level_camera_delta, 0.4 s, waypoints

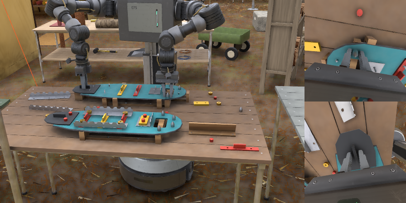R -391 660 1718, 0 100 0, 14 0 99, 22. L 59 672 1584, 1 100 1, -98 0 21, 25. Base. Camera 734, -1 41 91, 100 3 0

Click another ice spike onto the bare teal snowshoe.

R500500500 L500473499
